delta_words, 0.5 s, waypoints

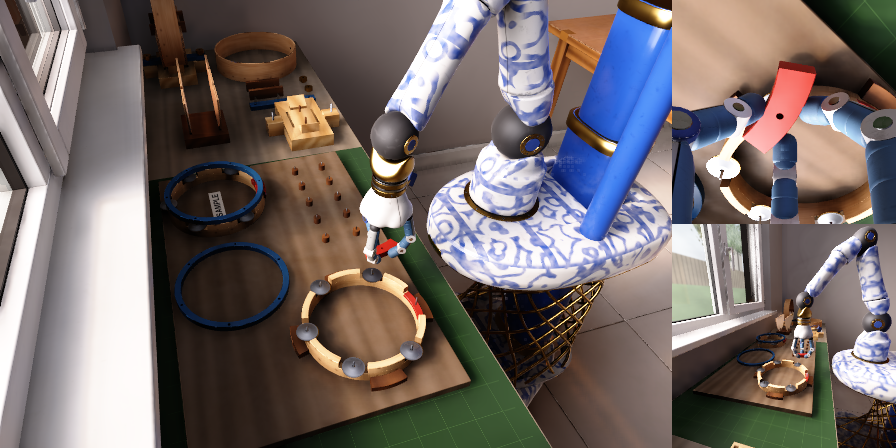R 96 660 666, 0 100 0, 46 0 -89, 25, tips 0 -22 147, 17 10 146, -17 10 146. Base. Camera 758, 1 67 75, 100 -1 0

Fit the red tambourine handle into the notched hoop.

R right 29 near 36 ccw 36 close 15t500504499i499497499m502496499 B500500500
